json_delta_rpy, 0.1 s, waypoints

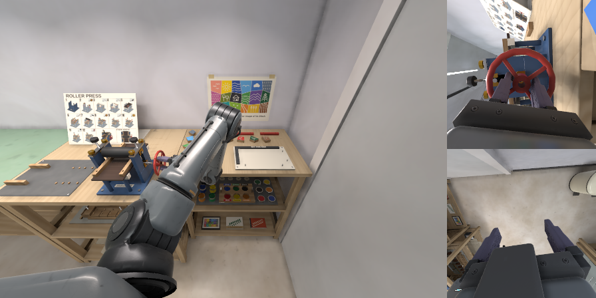R 421 -330 260, 0 0 -100, 0 -100 0, 94. L -76 695 89, -90 43 -8, -3 -25 -97, 41. Base. Head 83 36. Camera 171 87 602, 10 80 -59, 99 -12 0

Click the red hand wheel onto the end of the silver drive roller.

{"right": {"position": {"x": -0.3, "y": 0.2, "z": -0.2}}, "left": {"position": {"x": -16.6, "y": 1.1, "z": 0.8}, "rotation": {"roll": -0.5, "pitch": -0.3, "yaw": -0.1}, "grip": 0.35}, "base": {"forward": -0.1, "left": 0.0, "turn_left": 0.0}, "head": {"pan": -0.1, "tilt": 0.0}}
